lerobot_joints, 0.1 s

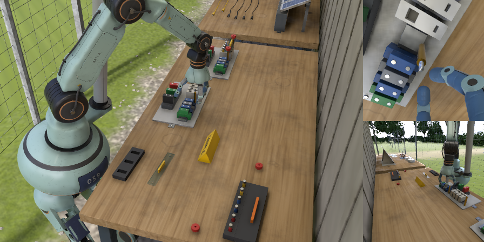R joints -64 25 103 -12 48 56, 200 441 64, 1 1 -100, 96 28 1, 67, tips 0 -90 143, 15 9 146, -15 9 147. Torso joints 228. Base. Camera 895 -664 935, -46 65 -60, 82 57 0
{"j1.pos": -64.4, "j2.pos": 24.6, "j3.pos": 103.3, "j4.pos": -12.3, "j5.pos": 47.9, "j6.pos": 55.9, "grip.pos": 47, "thumb_x.pos": 0.0, "thumb_y.pos": -89.5, "thumb_z.pos": 143.4, "index_x.pos": 15.1, "index_y.pos": 8.7, "index_z.pos": 146.4, "middle_x.pos": -15.3, "middle_y.pos": 9.0, "middle_z.pos": 146.6, "t1.pos": 228.2, "forward.pos": 0.0, "left.pos": 0.0, "turn_left.pos": 0.0}

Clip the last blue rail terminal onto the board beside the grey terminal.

{"j1.pos": -64.5, "j2.pos": 24.4, "j3.pos": 103.2, "j4.pos": -11.5, "j5.pos": 48.8, "j6.pos": 55.5, "grip.pos": 52, "thumb_x.pos": 0.0, "thumb_y.pos": -98.4, "thumb_z.pos": 138.5, "index_x.pos": 15.5, "index_y.pos": 9.0, "index_z.pos": 146.5, "middle_x.pos": -15.6, "middle_y.pos": 8.8, "middle_z.pos": 146.6, "t1.pos": 228.2, "forward.pos": -0.1, "left.pos": 0.0, "turn_left.pos": 0.0}
